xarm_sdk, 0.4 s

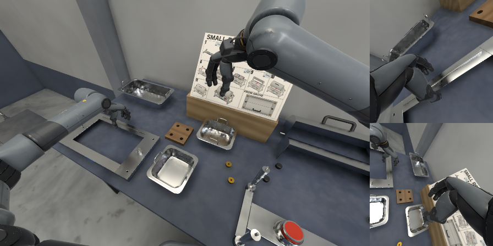R 534 -45 363, 1 1 -100, 88 47 1, 44, tips 17 17 123, 26 77 125, 6 77 125, -13 40 67. L 636 408 56, -9 5 -100, -94 33 10, 62, tips 17 -8 124, 27 -86 125, 6 -86 124, -16 -87 121. Base. Camera 131 9 603, 70 8 -71, 12 -99 0
right.set_servo_cartesian([533.6, -44.6, 362.8, 179.4, -0.4, 118.1])
right.set_gripper_position(385)
right.move_thumb(16.7, 16.8, 123.3)
right.move_index(26.3, 76.9, 124.9)
right.move_middle(5.6, 76.8, 124.5)
right.move_ring(-13.1, 40.4, 66.7)
left.set_servo_cartesian([636.4, 408.1, 55.9, 174.4, 1.0, -109.5])
left.set_gripper_position(546)
left.move_thumb(16.8, -7.9, 123.6)
left.move_index(27.1, -86.0, 124.8)
left.move_middle(5.6, -86.0, 124.3)
left.move_ring(-16.1, -86.6, 120.8)
base.move(0.0, 0.0, 0.0)

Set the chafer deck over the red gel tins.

right.set_servo_cartesian([533.6, -44.5, 362.9, 179.4, -0.4, 118.1])
right.move_thumb(16.8, 17.1, 123.3)
right.move_index(25.8, 77.0, 124.9)
right.move_ring(-13.3, 40.4, 66.8)
left.set_servo_cartesian([631.8, 406.1, 20.5, 174.5, 1.0, -109.5])
left.set_gripper_position(512)
left.move_thumb(16.9, -9.4, 123.6)
left.move_index(27.1, -83.9, 124.8)
left.move_middle(5.6, -84.9, 124.3)
left.move_ring(-16.1, -84.6, 120.8)
